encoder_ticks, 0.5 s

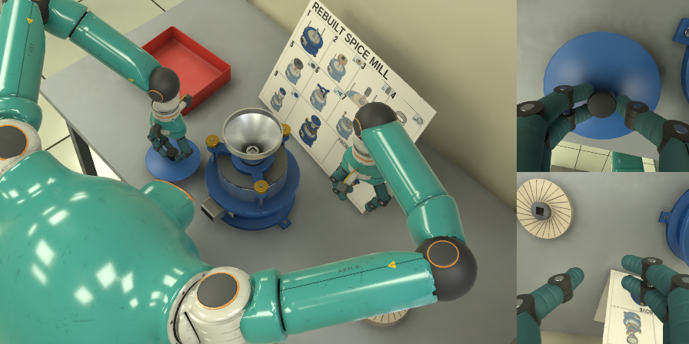R joints 98 73 -81 109 102 -84 -34, 440 -239 203, 0 0 -100, 0 100 0, 37, tips 0 -28 145, 12 26 147, -12 26 147. L joints 99 65 -109 120 -94 58 -15, 377 208 52, 0 0 -100, 2 -100 0, 18, tips 0 19 145, 12 -17 147, -12 -16 146. Torso joints 479. Base. Camera -293 -529 1382, 46 34 -82, 60 -80 1
3161,2880,1122,3284,3206,1094,1656,37,0,-28,145,12,26,147,-12,26,147,3179,2791,809,3411,979,2703,1872,18,0,19,145,12,-17,147,-12,-16,146,479,0,0,2048

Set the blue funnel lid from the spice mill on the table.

3161,2880,1122,3283,3205,1094,1656,37,0,-27,146,12,27,147,-12,27,147,3164,2781,806,3403,963,2695,1877,4,0,3,139,12,-5,142,-12,-5,142,479,0,0,2048
